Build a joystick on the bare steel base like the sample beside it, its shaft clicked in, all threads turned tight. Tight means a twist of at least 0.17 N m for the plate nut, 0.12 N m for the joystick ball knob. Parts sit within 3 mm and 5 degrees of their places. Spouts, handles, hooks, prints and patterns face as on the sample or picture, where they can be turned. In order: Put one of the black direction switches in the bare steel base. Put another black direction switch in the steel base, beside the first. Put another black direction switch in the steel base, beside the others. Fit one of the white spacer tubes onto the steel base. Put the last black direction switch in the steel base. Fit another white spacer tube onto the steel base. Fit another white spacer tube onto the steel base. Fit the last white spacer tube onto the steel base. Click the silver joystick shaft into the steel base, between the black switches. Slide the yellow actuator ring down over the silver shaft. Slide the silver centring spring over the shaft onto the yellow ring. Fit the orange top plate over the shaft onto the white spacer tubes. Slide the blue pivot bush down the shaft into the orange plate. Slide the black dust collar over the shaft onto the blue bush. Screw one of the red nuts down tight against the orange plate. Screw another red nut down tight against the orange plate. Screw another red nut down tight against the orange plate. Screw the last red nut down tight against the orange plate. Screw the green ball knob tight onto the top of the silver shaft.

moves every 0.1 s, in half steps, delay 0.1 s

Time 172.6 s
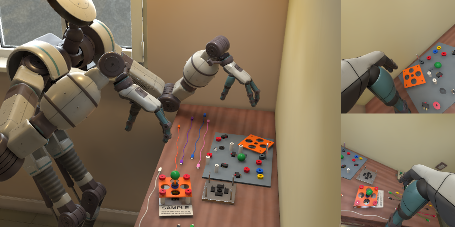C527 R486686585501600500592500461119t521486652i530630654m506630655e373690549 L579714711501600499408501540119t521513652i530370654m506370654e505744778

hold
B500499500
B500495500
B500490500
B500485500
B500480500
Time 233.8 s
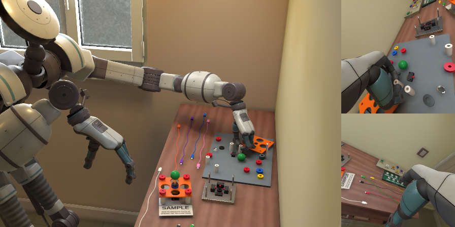C527 R461686527501600500592500461119t521486652i530630654m506630655e348690491 L581758677500600500454501589004t524461633i527428635m509446592e481714766

Lm500500496
Lm500500496
Li501505498m500500496
Lm500500496
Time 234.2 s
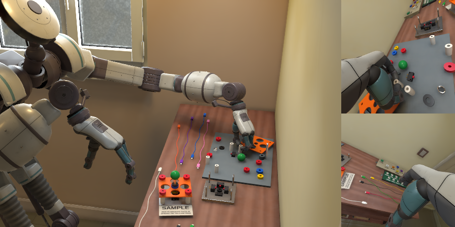C527 R461686527501600500592500461119t521486652i530630654m506630655e348690491 L581758677500600500454501589002t524459633i527428636m509446587e481714766

Lm500500496
L500496500
L500486500i500504498m500500496
L499470498
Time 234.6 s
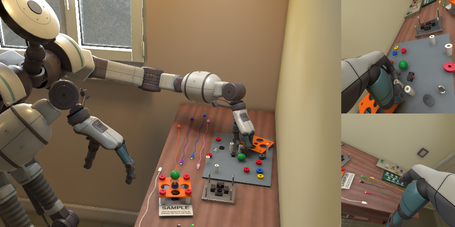C527 R461686527501600500592500461119t521486652i530630654m506630655e348690491 L581758677500600500454501589002t524459633i528429635m509446582e481714766

L499456496
L495450480m500498499
L490452459500498500500
L484460431e518490479
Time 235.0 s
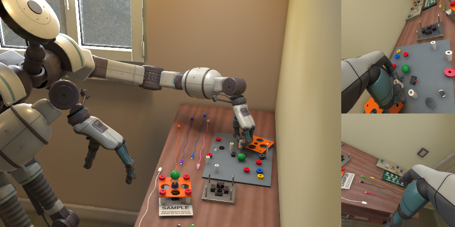C527 R461686527501600500592500461119t521486652i530630654m506630655e348690491 L581750676501600499454501589002t524459633i527429635m509446579e482712766

L480464412499496498500
L476470396497496499500
L473476387497496499500
L472480385497496499500
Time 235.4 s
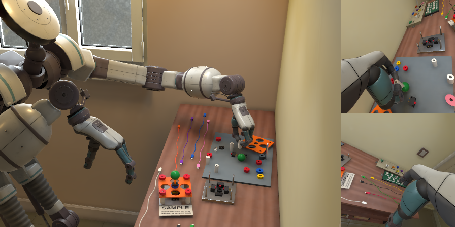C527 R461686527501600500592500461119t521486652i530630654m506630655e349690491 L577743660501600499452502588003t524459633i527429635m509444579e486711759

L472482383499496498500
L472484383497496499500
L472486383497496499500e525502428
L472486383497496499500
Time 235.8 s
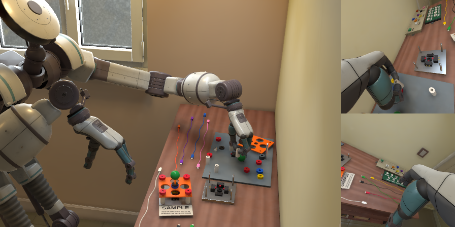C527 R461686527500600500592500461119t521486652i530630654m506630655e349690491 L572739636502600498449503586002t524459633i527429635m509444579e491713746

L472488383499494498500
L470492385
L474492390497496499500
L478496400497496499500
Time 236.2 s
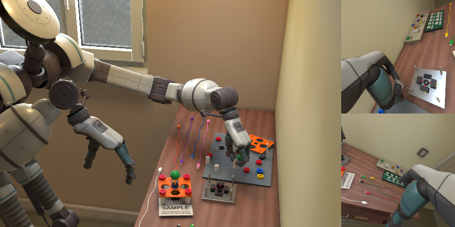C527 R461686527500600500592500461119t521486652i530630654m506630655e348690491 L566737613502600497446503584002t524459633i527429635m509444579e496714730

L480502414e510500437
L483510434499498498500
L489518455
L493526473497498499500
